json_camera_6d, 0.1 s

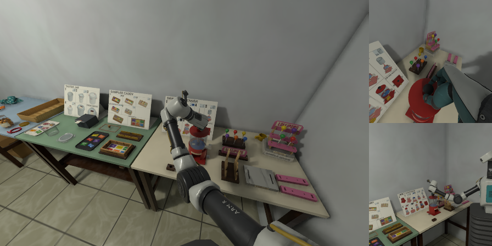R 88 15 705, 6 46 88, 99 9 -11, 15, tips 15 26 124, 15 66 125, 7 45 63, -10 43 55, -22 42 51. Base. Camera 681, 1 -81 -59
{"arm": {"position": [0.088, 0.015, 0.705], "rotation": [0.128, -0.881, 0.455, 0.990, 0.087, -0.110], "gripper": 0.015, "thumb": [0.015, 0.026, 0.124], "index": [0.015, 0.066, 0.125], "middle": [0.007, 0.045, 0.063], "ring": [-0.010, 0.043, 0.055], "little": [-0.022, 0.042, 0.051]}, "base": [0.000, 0.000, 0.000]}

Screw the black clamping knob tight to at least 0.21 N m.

{"arm": {"position": [0.088, 0.015, 0.704], "rotation": [-0.114, -0.902, 0.417, 0.990, -0.069, 0.120], "gripper": 0.016, "thumb": [0.015, 0.024, 0.124], "index": [0.015, 0.068, 0.125], "middle": [0.007, 0.044, 0.063], "ring": [-0.010, 0.044, 0.055], "little": [-0.021, 0.041, 0.052]}, "base": [0.000, 0.000, 0.000]}
